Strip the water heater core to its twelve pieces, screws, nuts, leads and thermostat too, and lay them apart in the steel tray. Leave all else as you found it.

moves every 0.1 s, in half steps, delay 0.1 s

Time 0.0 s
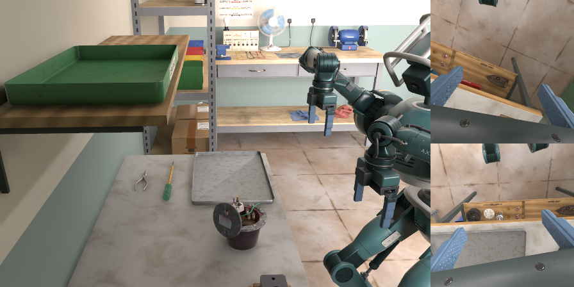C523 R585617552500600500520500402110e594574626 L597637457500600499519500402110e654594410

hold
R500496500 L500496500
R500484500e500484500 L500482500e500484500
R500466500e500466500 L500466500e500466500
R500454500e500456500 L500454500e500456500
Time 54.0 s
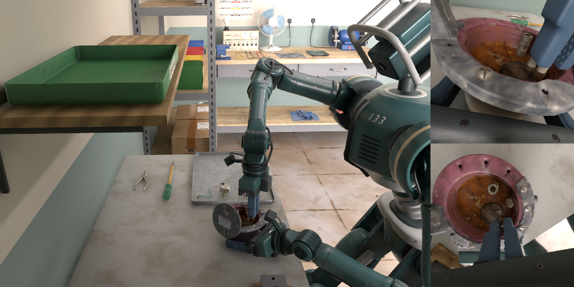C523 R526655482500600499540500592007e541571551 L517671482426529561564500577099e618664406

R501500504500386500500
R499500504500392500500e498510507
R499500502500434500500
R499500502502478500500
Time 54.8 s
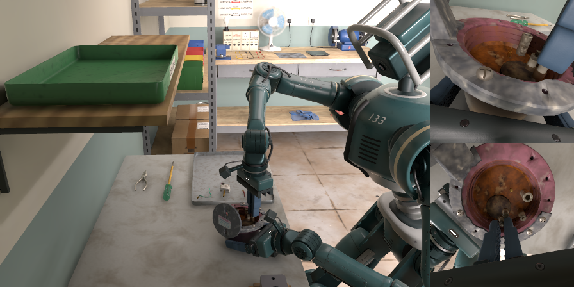C523 R526655483501600500453500588007e540574553 L516671483426529561564500577099e618665406

R500500498500574500500
R499500496500602498500
R500500498500614500500
R500500498500608500500
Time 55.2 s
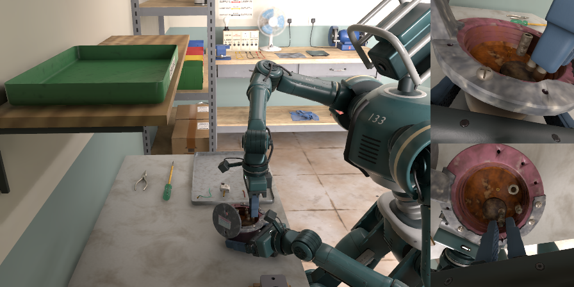C523 R526655482500600500515500599012e541571551 L517671483427529561564500577099e618665406

R500500498500568500500
hold
hold
R500500500500500500500
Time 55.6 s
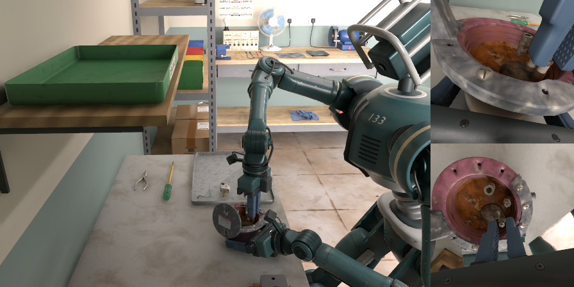C523 R526655482500600500553500585012e541569550 L517671482427529561564500577099e618665406

hold
R500500500500500500494
hold
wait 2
R502500501500496500500
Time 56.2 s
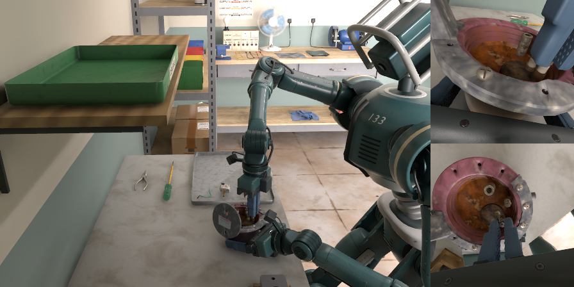C523 R526655482500600500553500585008e541569550 L517671483427529561564500577099e618665406

R502500501500482500500
R500500502500462500500
R500500502502428500500
R501500504502398500500
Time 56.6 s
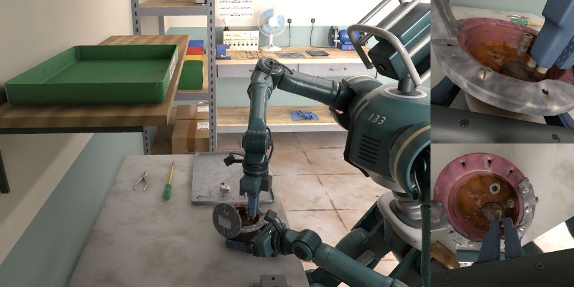C523 R526655482500600499534501594008e541570551 L517671483426529561564500577099e618665406

R499500504500386500500
R499500504500392500500
R499500502500434500500
R499500502500478500500
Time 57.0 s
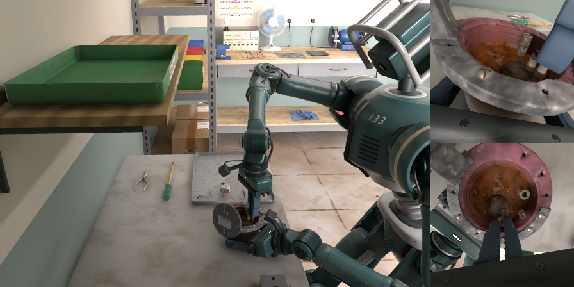C523 R527655483501600500455501589008e540575553 L517671483426529561564500577099e618665406

hold
R499500502500500502500
Re501494496
hold
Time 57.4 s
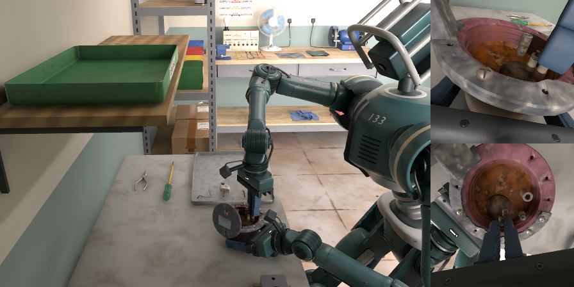C523 R527655483500600499453501588008e540575554 L517671483426529561564500577099e618665406

hold
R498500500500520500505
R498500500502542500500
R498500500502574500500
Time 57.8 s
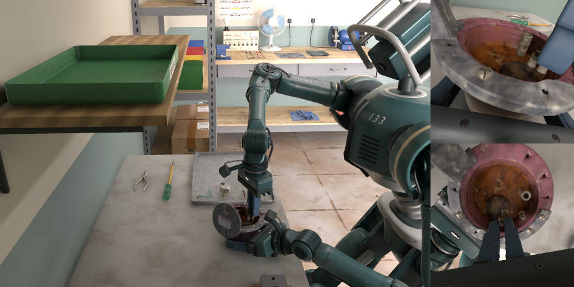C523 R526655483500600500466500594013e540574553 L516671483426529561564500577099e618664406

R500500498500602500500
R499500496500614500500e507476488
R500500498500608500500
R500500498500568500500
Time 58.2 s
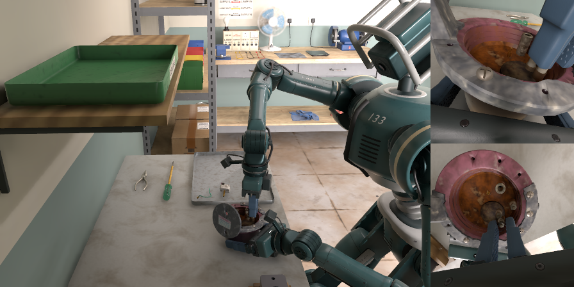C523 R526655482500600500536500593013e541571551 L517671482427529561564500577099e618664406

hold
hold
R500500500500500500500
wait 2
R502500500500482500494
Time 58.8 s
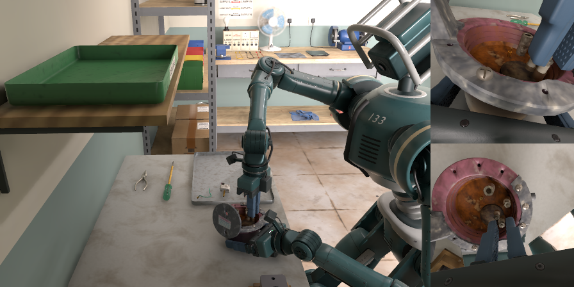C523 R526655482500600500553500585013e541569550 L517671482427529561564500577099e618664406

R502500500500460500500
R500500502500428500500
R501500504500398500500
R501500504500386500500
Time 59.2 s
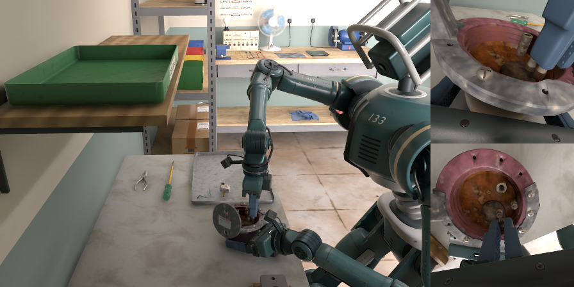C523 R526655482500600500515500599008e541571551 L517671483427529561564500577099e618664406

R499500504500392500497
R499500504500432500500
hold
hold
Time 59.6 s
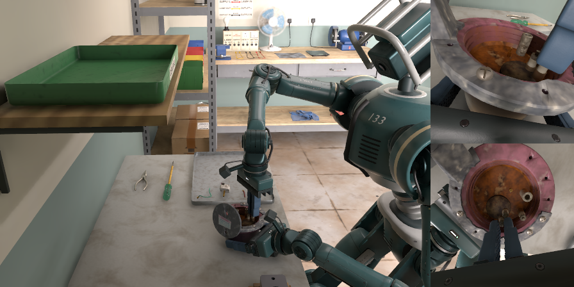C523 R527655483500600499453501588007e540575554 L517671483426529561564500577099e618665406

hold
R500500502502518501505
R500500500502540500500e504484491
R500500498500574500500
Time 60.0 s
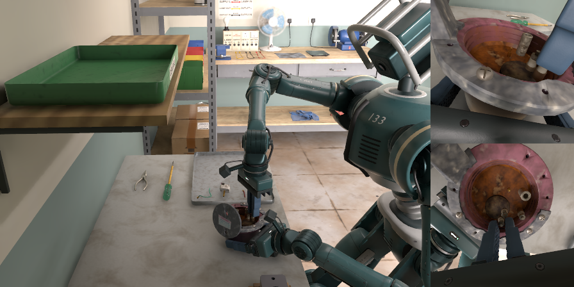C523 R527655483500600500461500592012e540575553 L517671483426529561564500577099e618665406

R500500498500604500500
R500500498500614500500
R498498499500608500500
R500500498500568500500
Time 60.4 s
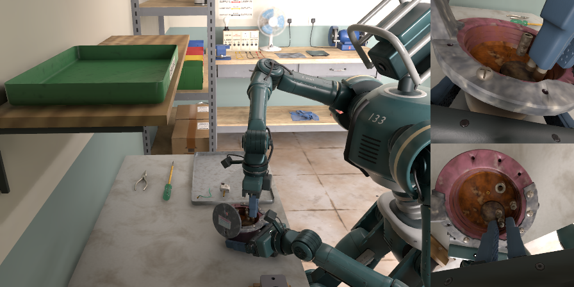C523 R526655482500600500536500593012e541571551 L517671483427529561564500577099e618664406

R500500500
hold
R500500500500500500500
hold
hold
